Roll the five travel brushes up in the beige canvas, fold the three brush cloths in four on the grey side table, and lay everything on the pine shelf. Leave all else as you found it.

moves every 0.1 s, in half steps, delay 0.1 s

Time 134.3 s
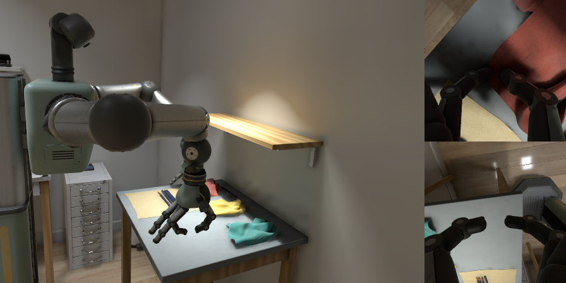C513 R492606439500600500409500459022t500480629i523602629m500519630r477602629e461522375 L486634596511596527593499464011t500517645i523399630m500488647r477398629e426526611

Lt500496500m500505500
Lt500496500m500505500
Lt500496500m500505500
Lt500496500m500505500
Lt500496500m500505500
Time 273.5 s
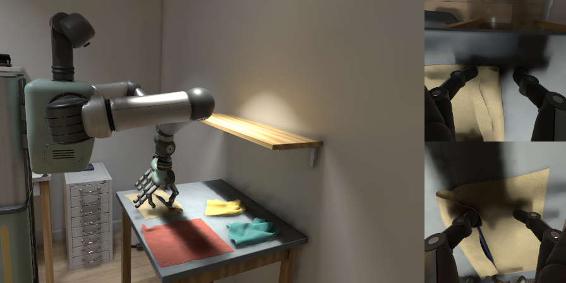C513 R458629534498600499409497459048t500466645i523603629m500532647r477601631e490523477 L448634586497600499591503541048t500534645i523397629m500468647r477400631e402526629

R488500511
R488498511
R487498513
R488500514
R488500514 Lm500497500
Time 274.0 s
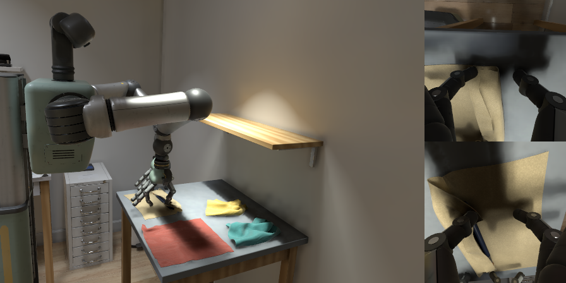C513 R455629537498600499409497459048t500466645i523603629m500532647r477601631e488524481 L448634586497600499591503541048t500534645i523397629m500468647r477400631e402526629

R490498512e492498516
R488498511e492496516
R487500513500500500500
R488500514
R488498514
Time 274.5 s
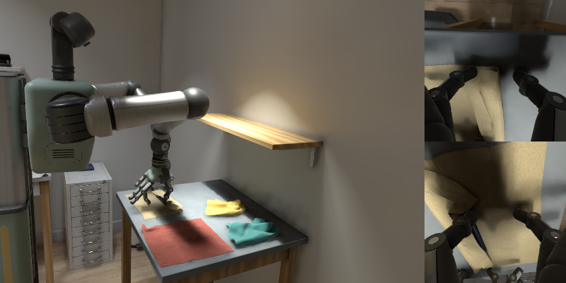C513 R452630541497600499409497459048t500466645i523603629m500532647r477601631e486524486 L448634586497600499591503541049t500534645i523397629m500468646r477400631e402526629

R490498512
R491498511
R492500509
R493500507
R495498504
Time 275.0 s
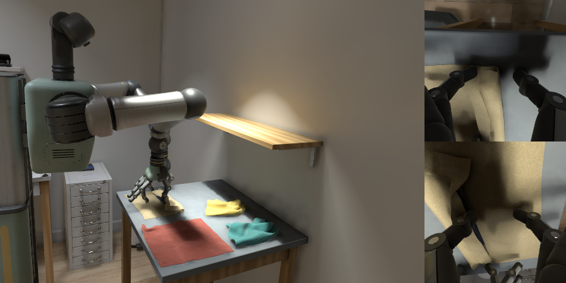C513 R450630545497600499409497459048t500466645i523603629m500532647r477601631e484524490 L448634586497600499591503541049t500534645i523397629m500468646r477400631e402526629

R497498501 Lm500498501
hold
hold
R499494497
R499488497
R499482497
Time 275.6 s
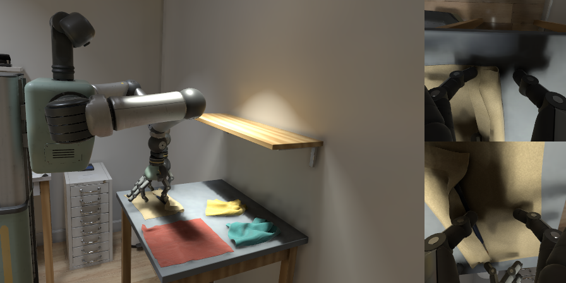C513 R449629546497600499409497459048t500466645i523603629m500532647r477601631e483524491 L448634586497600499591503541048t500534645i523397629m500468646r477400631e402526629

R501478496 Lm500498502
R501476496
R502478497
R507484493502500501500
R512490489505500503500
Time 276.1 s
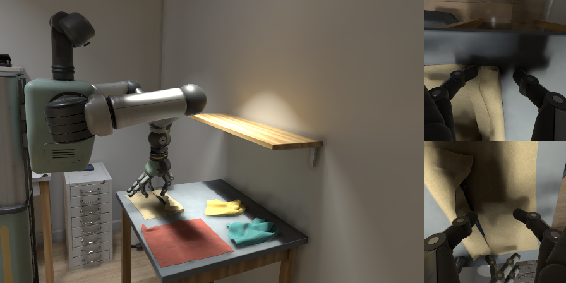C513 R449624546498600499409497459048t500466645i523603629m500532647r477601631e484521489 L448634586497600499591503541048t500534645i523397629m500468647r477400631e402526629

R516494487506500502500 Lm500497501
R519498486506500502500
R519498486508500503500
R519500486508500503500
R519500486507500504500 Lm500497500
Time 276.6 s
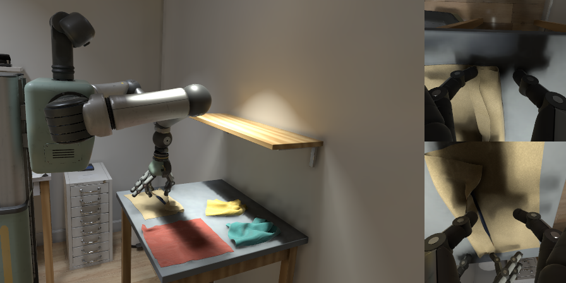C513 R453623543496600503409497459048t500466645i523603629m500532647r477601631e488521481 L448634586497600499591503541048t500534645i523397629m500468647r477400631e402526629

R519500486505500503500
R519500486506500502500
R516500487508500503500
R512502489508500503500
R508504491508500503500
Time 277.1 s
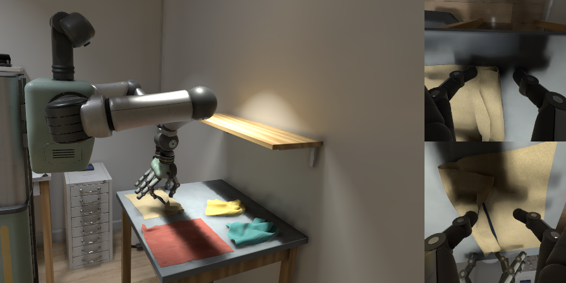C513 R459623540492599511409497459048t500466645i523603629m500532647r477601631e492522471 L448634586497600499591503541049t500534645i523397629m500468646r477400631e402526629

R504506493507500504500
R503508495507500504500
R501508496508500503500
R499508494508500503500
R501508496508500503500
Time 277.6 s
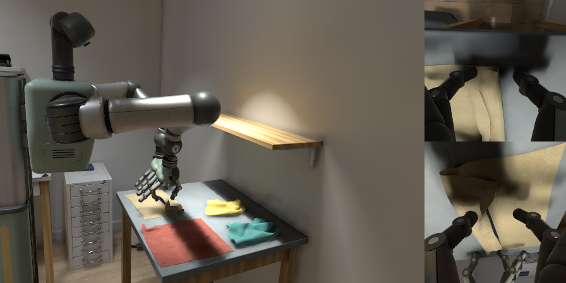C513 R460625539489598517409497459048t500466645i523603629m500532647r477601631e494525464 L448634586497600499591503541049t500534645i523397629m500468646r477400631e402526629

R501508496508500503500 Lm500498501
R502508494508500503500
R501510496508500503500e505508477
R502510494507500504500
R501508496507500504500
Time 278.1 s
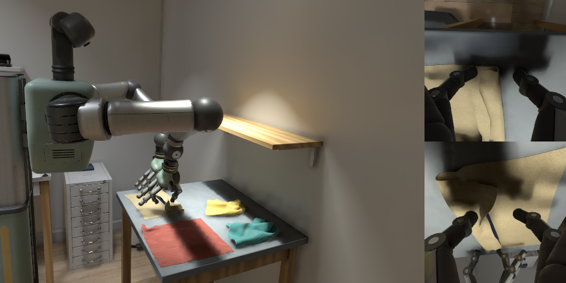C513 R461628538487596524409498458048t500466645i523603629m500532647r477601631e496528458 L448634586497600499591503541048t500534645i523397629m500468646r477400631e402526629

R501508496508500503500
R499508494508500503500
R499508494508500503500
R499508497508502503500
R492506504
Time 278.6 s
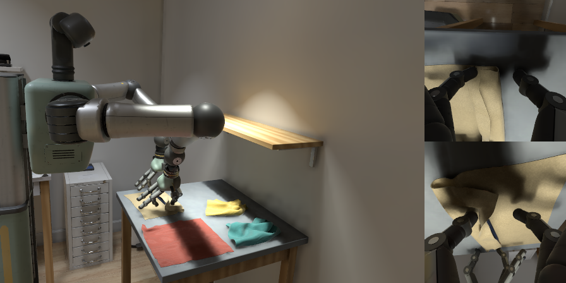C513 R461630537483594530409497458048t500466645i523603629m500532647r477601631e497532452 L448634586497600499591503541048t500534645i523397629m500468646r477400631e402526629

R485504509502500501500
R482502512 Lm500498502
R482500512
R481498514
R483498515t500500499
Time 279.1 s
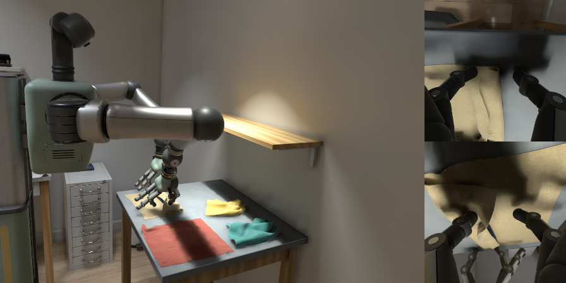C513 R458631540483593533409498459049t500466645i523603629m500532647r477601631e496534454 L448634586497600499591503541048t500534645i523397629m500468647r477400631e402526629

R485498516
R483498515t500501499 Lm500497501
R483498515
R485498516 Lm500497500
R487496516
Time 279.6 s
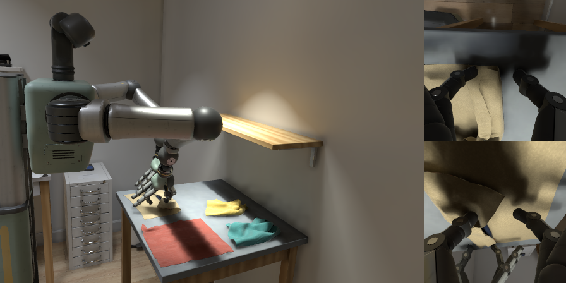C513 R453631544482593532409497459048t500466644i523603629m500532647r477601631e496535460 L448634586497600499591503541048t500534645i523397629m500468647r477400631e402526629

R487496516
R488498514
R490498512t500500501
R492498509
R493498507
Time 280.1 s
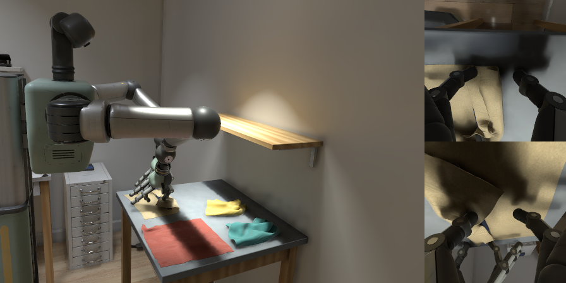C513 R451631549482593532409497459048t500467644i523603629m500532647r477601631e495535465 L448634586497600499591503541049t500534645i523397629m500468646r477400631e402526629

Lm500498501
hold
hold
R501500496
R503500492502500501500
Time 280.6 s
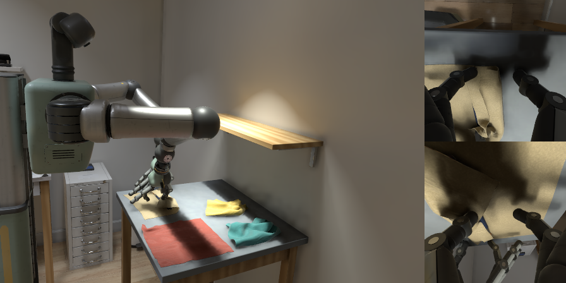C513 R450631550483593533409497459048t500466645i523603629m500532647r477601630e494535466 L448634586497600499591503541049t500534645i523397629m500468646r477400631e402526629

R504500491
R503500488e502496489
R503500488e503496492
R503500488e501496491
R505500489e502500489
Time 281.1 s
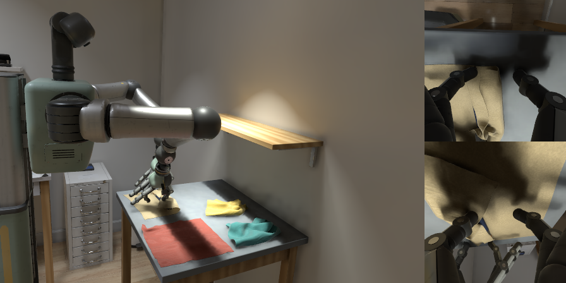C513 R451631548482593533409497459048t500466645i523603629m500532647r477601630e495535463 L448634586497600499591503541049t500534645i523397629m500468647r477400631e402526629

R503500488
R504500486
R504500486
R503500488t500500499
R503502488
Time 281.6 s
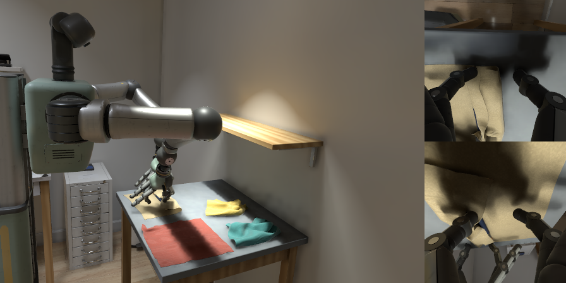C513 R452631545482593533409497459048t500466645i523603629m500532647r477601630e496535460 L448634586497600499591503541048t500534645i523397629m500468646r477400631e402526629

R505502489
R503500488
R503500488t500499500
R503502488
R503502488
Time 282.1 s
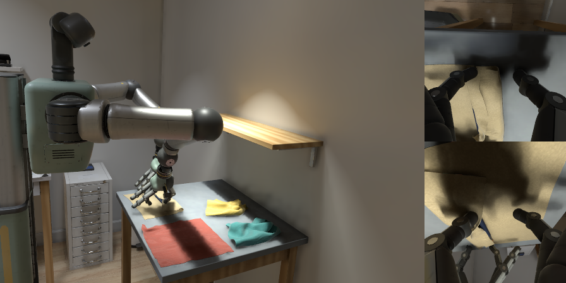C513 R453631542482593533409497459048t500467644i523603629m500532647r477601630e496535457 L448634586497600499591503541048t500534645i523397629m500468646r477400631e402526629

R502502487t500499501
R502500487
R502500487
R502502487
R500502488
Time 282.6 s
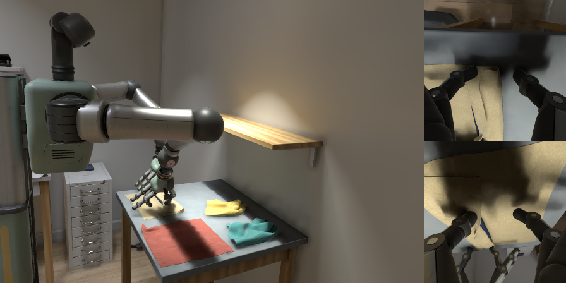C513 R454631539482593533409498459049t500465645i523603629m500532647r477601630e497535454 L448634586497600499591503541048t500534645i523397629m500468646r477400631e402526629

R500502488t500501500
R501502491
hold
hold
Rt500502500
hold
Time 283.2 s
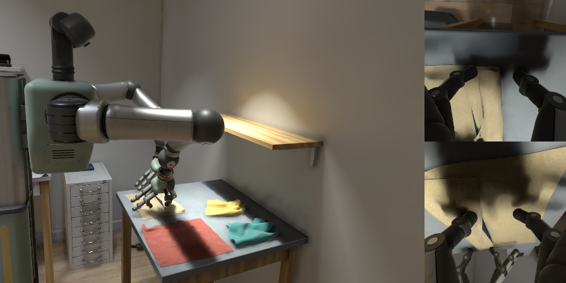C513 R455632537482593534409498458049t500465645i523603629m500532647r477601630e497535452 L448634586497600499591503541048t500534645i523397629m500468646r477400631e402526629

L498498499500500500500
L498494499m500498502
L498490496
L498484496
L498478496m500501499
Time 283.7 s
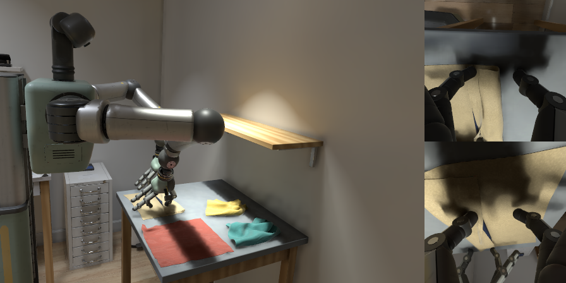C513 R455632537482593533409498459048t500467645i523603629m500532647r477601630e497535452 L448633586497600499591504541050t500534645i523397629m500466648r477400631e402526629

L499474494m500502498
L499474494
L498480489
L499484483498500499500
L501490477
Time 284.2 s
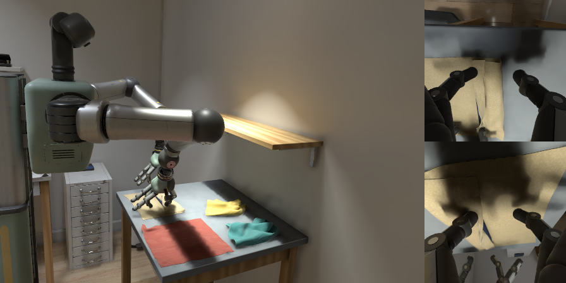C513 R455632537482593533409498459048t500467645i523603629m500532647r477601630e497535452 L447628585497600499591503541048t500534645i523397629m500468647r477400631e401523630

L500494474498500499500
L500496474497500498500
L500498474
L500498474497500498500
Rt500500501 L500498474
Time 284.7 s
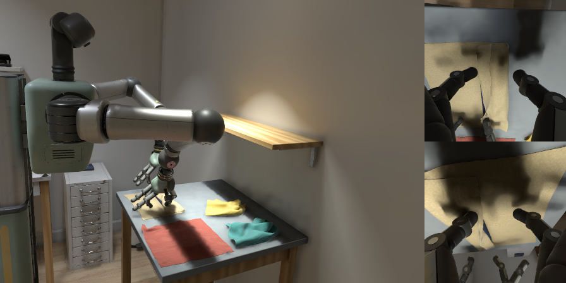C513 R455632537482593533409498459048t500467645i523603629m500532647r477601630e497535452 L448626579498600497591503540048t500534645i523397629m500468646r477400631e403523629

L502498475497500501500
L499498476497500501500
L499496476497500498500
R497502498 L500496474
L500498474497500498500e514496490
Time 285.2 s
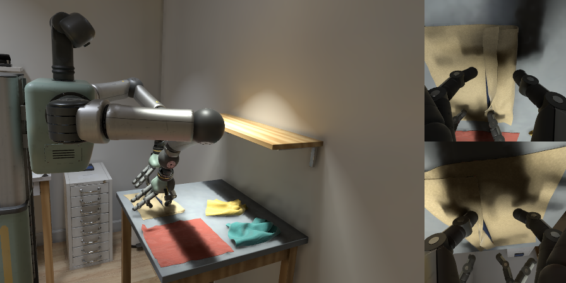C513 R455632537482593533409498459048t500467645i523603629m500532647r477601630e497535452 L448626572499600494591503540048t500534645i523397629m500468646r477400631e405524627

L500498474e512496493
Rt500500499 L502498475
L501500477497500501500
L500506481
L499514487498500499500
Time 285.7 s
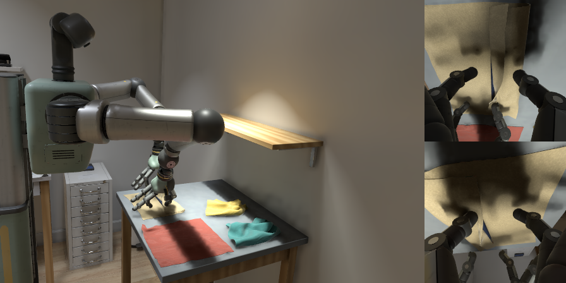C513 R455632537482593533409498459048t500466645i523603629m500532647r477601630e497535452 L449626565500600492591503540048t500534645i523397629m500468646r477400631e409523625

L498518492
L499518494
L501514496
Rt500500501 L499510497
hold
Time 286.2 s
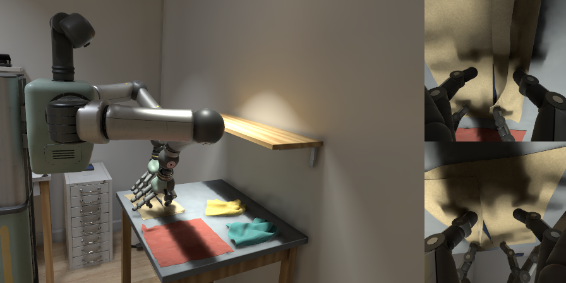C513 R455632537482593533409498459048t500466644i523603629m500532647r477601630e497535452 L449630563500600491591503540048t500534645i523397629m500468646r477400631e411527624

hold
hold
Rt500501500 L499500497
hold
L498498496
L496498492
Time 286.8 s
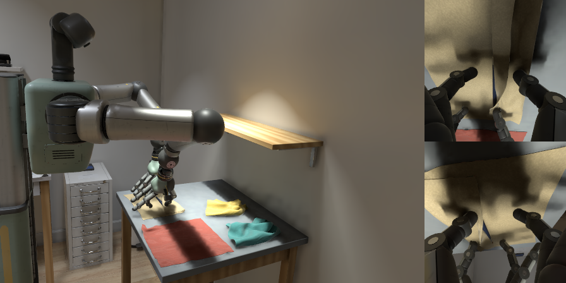C513 R455632537482593533409498459048t500466645i523603629m500532647r477601630e497535452 L449631563500600491591503540048t500534645i523397629m500468646r477400631e411527624

L495500489
L493500488
L493498488
L492498490
L489498491
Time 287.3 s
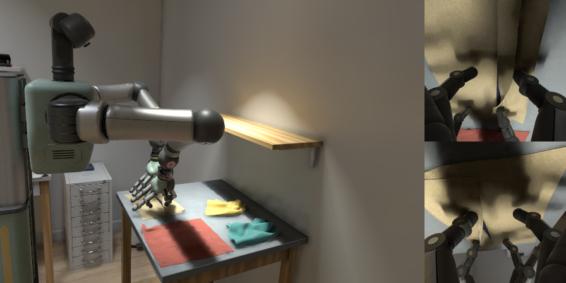C513 R455632537482593533409498459048t500466645i523603629m500532647r477601630e497535452 L448631561501600491591503540048t500534645i523397629m500468646r477400631e412527623

L487498494
L486498496
L487498498
L487498501t500499500
L487498506
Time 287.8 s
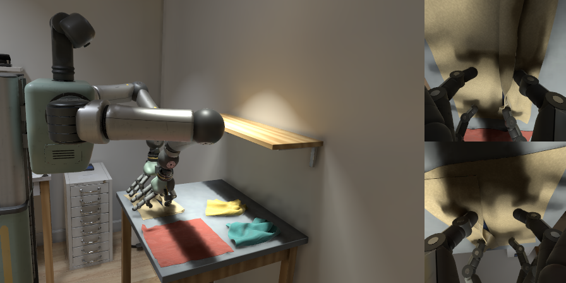C513 R455632537482593533409498459048t500467645i523603629m500532647r477601630e497535452 L445631560501600491591503540049t500534645i523397629m500468646r477400631e412528624

L488500507
L488500507
Rt500500501 L488500507
L489498505
L492498504
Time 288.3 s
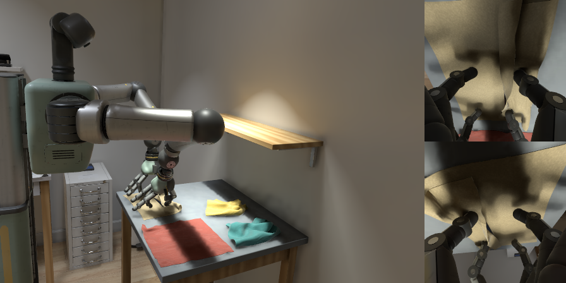C513 R455632537482593533409498459048t500467645i523603629m500532647r477601630e497535452 L442631561501600491592503540049t500534645i523397629m500468646r477400631e409528626

Rt500499500 L493500503
hold
hold
Rt500499500
hold
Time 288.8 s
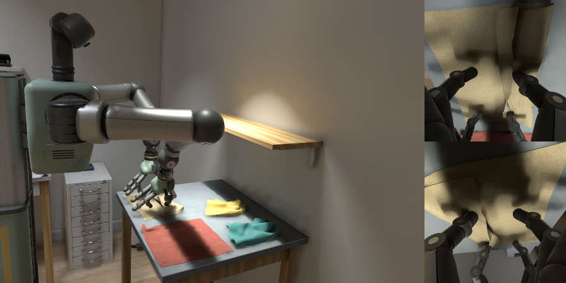C513 R455632537482593533409498459048t500467645i523603629m500532647r477601630e497535452 L441631562501600491591503540048t500534645i523397629m500468646r477400631e408528626

hold
Rt500499500 L498498503
L497496508
L495494511
L494494513e488492507
L492498512e488494507
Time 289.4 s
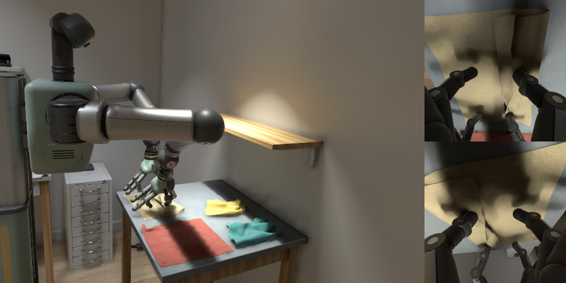C513 R455632537482593533409498458048t500466645i523603629m500532647r477601630e497535452 L441631564501600491591503540048t500534645i523397629m500468646r477400631e406528627

L491500513e485498509
L491500513
L491500513
Rt500499501 L490500512
L490500512
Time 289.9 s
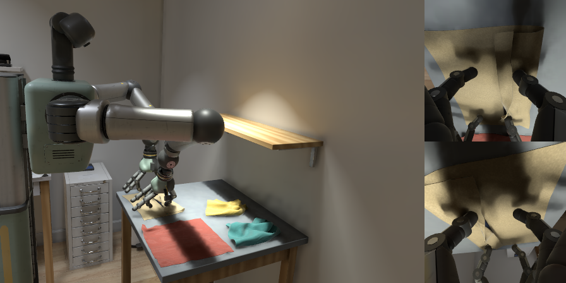C513 R455632537482593533409498459048t500466645i523603629m500532647r477601630e497535452 L439631568501600491591503540048t500534645i523397629m500468646r477400631e402527630

L490500512
L490502512
L492502512503500499500
L493502510504500501500
Rt500499500 L495502508506500502500
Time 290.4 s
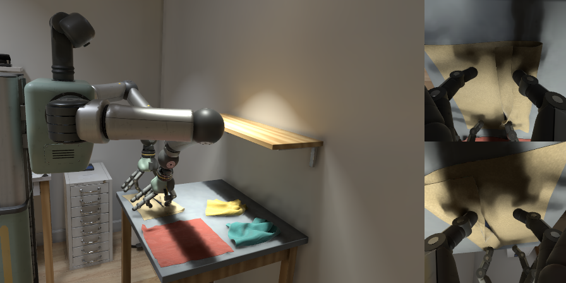C513 R455632537482593533409498459048t500466645i523603629m500532647r477601630e497535452 L436631572501600491592503540048t500534645i523397629m500468646r477400631e398527632

L495504508507500504500
L495504508507500504500
L493506507506500502500
L489506505506498502500t500501500
L485506505t500502501
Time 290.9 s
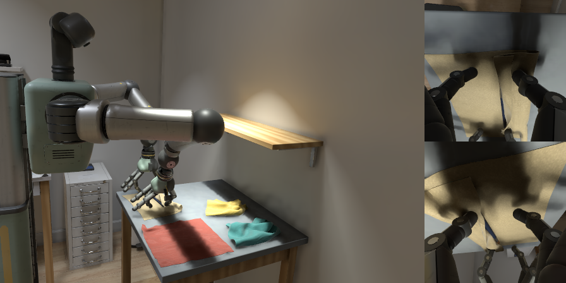C513 R455632537482593533409498459048t500466645i523603629m500532647r477601630e497535452 L435632574499600496592503540047t500533644i523397629m500468646r477400631e400527631

L483506501
L482506498501500503500
R498502499500500500500 L485506497
L487506498
L489506498
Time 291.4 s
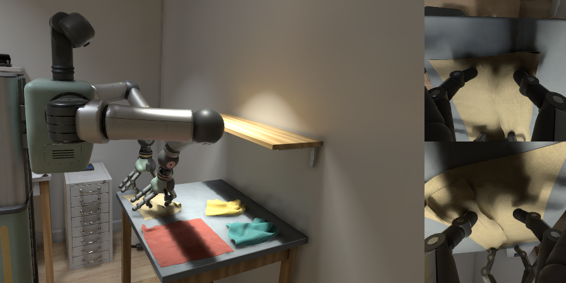C513 R455632537482593534409498458049t500466645i523603629m500532647r477601630e497535452 L433632574499600499591501540049t500535645i523397629m500468646r477400631e400527631

L491506499
Lt500499500
Lt500498500
hold
R501500498 L494504501
L498502503t500497501
L499502504
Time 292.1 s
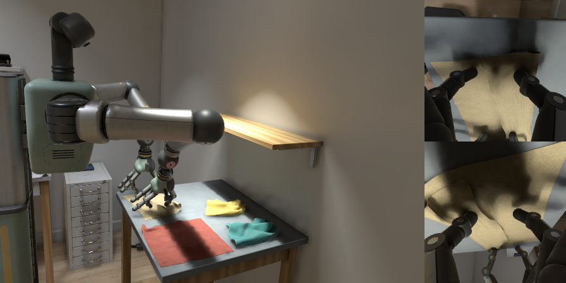C513 R455632537482592534409498458048t500466645i523603629m500532647r477601630e497535452 L432632574499600499591502540049t500535645i523397629m500468646r477399631e400527631

R502500501 L501502506
L503502507
R502500501 L504502508
R502500501 L506502506t500501500
R502500501 L506502506t500502500
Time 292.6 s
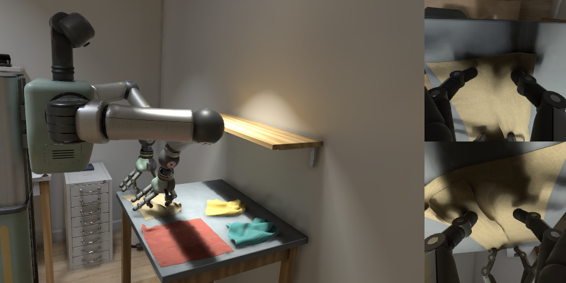C513 R455632538482593534409498458048t500466645i523603629m500532647r477601630e497535452 L433632575498600499591502540045t500531645i523397629m500468646r477399631e399527631

R503500499 L506502506t500503500
R503500499 L506500506t500504500
R502500501 L506500506
R503500502 L507502504t500504500
L507502504r500497497
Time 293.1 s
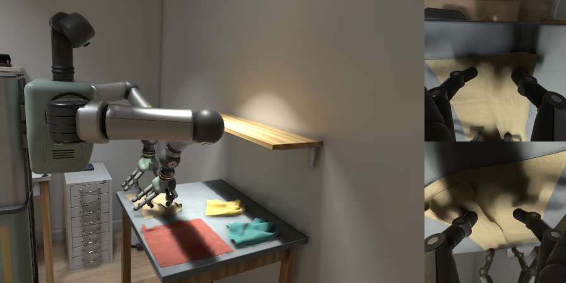C513 R456632538482593534409498458048t500466645i523603629m500532647r477601630e497535452 L435632577498600499591503541047t500532645i523397629m500468646r477399631e399527631

R502500501 L507500504t500504500
R502500501t500500501 L507500504t500504501
R502500501 L507500504t500503501
L505500503
R501500498t500499500 L504500505
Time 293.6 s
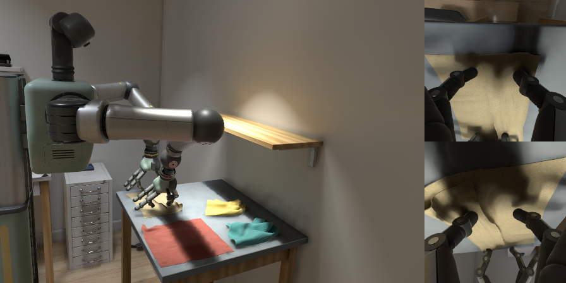C513 R457632539482593534409498458048t500467645i523603629m500532647r477601630e497535452 L437632578498600498591503541049t500534645i523397629m500468646r477399631e399527631

L502500504
R500502500 L503502502
Rt500498500
Lt500501500
hold
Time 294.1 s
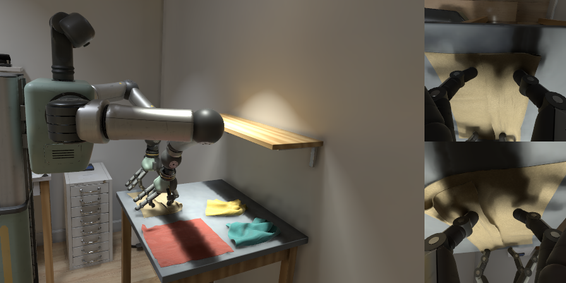C513 R457632539482593534409498458047t500467645i523603629m500532647r477601630e497535452 L439632579498600499591502541049t500534645i523397629m500468646r477399631e399527631

hold
Rt500498500 L498494499
L498488496t500501501
L500484493
Rt500498500 L501482491t500499500
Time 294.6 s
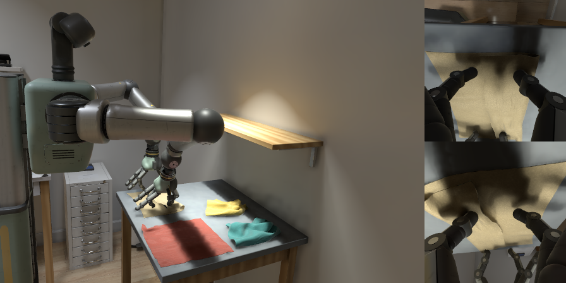C513 R457632539482593534409498458048t500467645i523603629m500532647r477601630e497535452 L439631579498600499591503541049t500535645i523397629m500468646r477399631e399526631

R499500497 L503486485498500499500
Rt500498500 L504492479
L504496476496500499500
L504498476
L505498477497500498500
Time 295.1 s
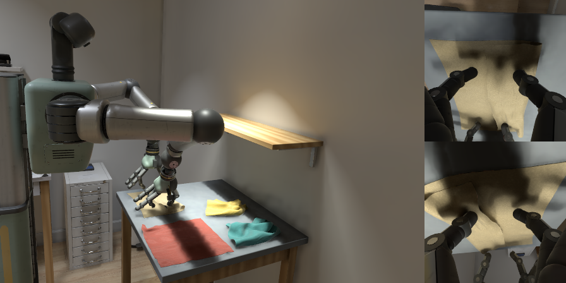C513 R457632539482593534409498458049t500466645i523603629m500532647r477601630e497535452 L440628575498600497591503541049t500534645i523397629m500468646r477399631e401525630

L505500477497500498500
L504500476497500498500
Rt500499501 L504498476497500498500
L504498479497500498500
L504500479497500498500
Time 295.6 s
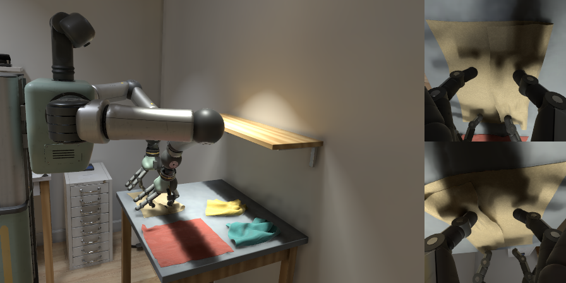C513 R457632539482593534409498458049t500466645i523603629m500532647r477601630e497535452 L441628569500600494591503541048t500534645i523397629m500468646r477399631e403526629

L504500476497500498500
L504502479
L504506483498500499500
L502510489
L500512493
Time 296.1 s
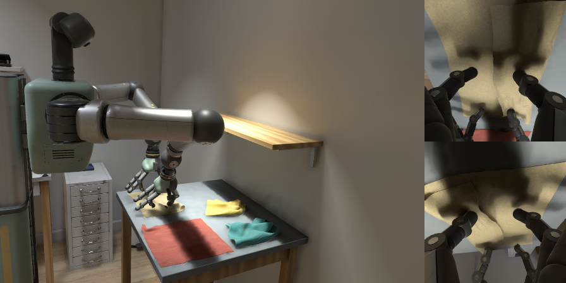C513 R457632539482593534409498458049t500466645i523603629m500532647r477601630e497535452 L443629564501600491591503541048t500534645i523397629m500468646r477399631e406528627

Rt500499500 L499508497
R498500499 L499504497
hold
hold
hold
